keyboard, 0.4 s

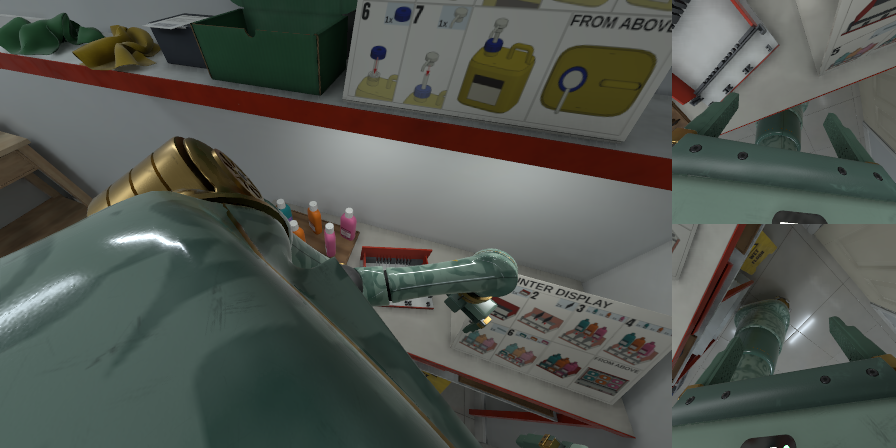R 399 604 -110, 0 100 0, 55 0 -83, 110. L 294 597 193, 0 100 0, 55 0 -83, 110. Base. Head 56 52. Camera 791, 0 78 62, 100 0 0

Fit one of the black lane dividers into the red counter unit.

L> a6 f1 w2 e1 x40
